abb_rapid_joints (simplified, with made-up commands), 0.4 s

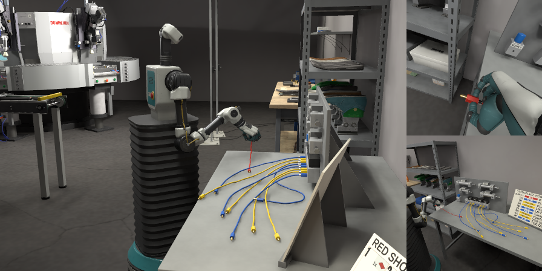R joints -4 7 128 -5 -82 50, 419 -267 56, 24 29 -93, 76 -65 0, 3, tips 18 34 106, 20 58 108, 7 45 62, -10 43 56, -22 42 51. Torso joints 373. Base. Camera -817 -2355 651, 39 89 -22, 91 -41 -1
MoveAbsJ [-4.2,7.1,128.0,-4.6,-81.9,50.0], v10, fine, tool0;
g_MoveTo 2.7;
Set_thumb [17.8,34.0,106.1];
Set_index [19.8,57.8,107.6];
Set_middle [6.6,45.5,62.2];
Set_ring [-10.4,43.4,55.8];
Set_little [-22.0,41.9,50.6];
Set_torso [372.5];
Set_base [0.0,0.0,0.0];

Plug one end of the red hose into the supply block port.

MoveAbsJ [-0.8,10.2,128.7,-5.5,-85.7,52.9], v100, fine, tool0;
g_MoveTo 0.0;
Set_thumb [19.1,43.1,100.9];
Set_index [20.6,49.2,103.3];
Set_middle [6.6,44.9,62.4];
Set_ring [-10.2,43.6,55.5];
Set_little [-21.4,41.6,50.6];
Set_base [-0.1,0.1,0.0];
